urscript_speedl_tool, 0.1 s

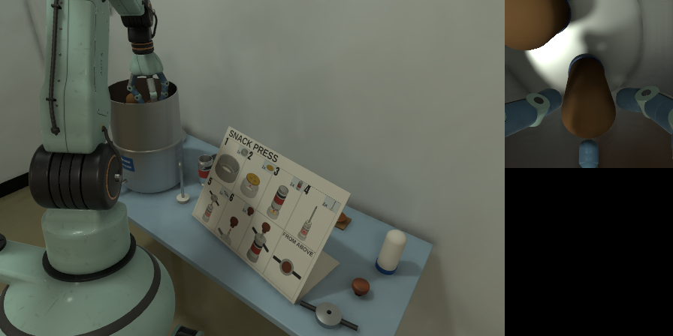R -289 429 980, 5 100 -3, 99 -5 -12, 53, tips 0 -35 147, 30 17 147, -30 17 147. Base. Camera 727, 2 56 83, 100 -4 0

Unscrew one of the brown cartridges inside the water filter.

speedl(in_tool([0.001, -0.004, 0.010, -0.03, 0.07, 2.26]), a=5)
rq_move(160)
set_thumb([0.000, 0.000, 0.000])
set_index([0.000, 0.000, 0.000])
set_middle([0.000, 0.000, 0.000])
set_base([0.000, 0.000, 0.00])
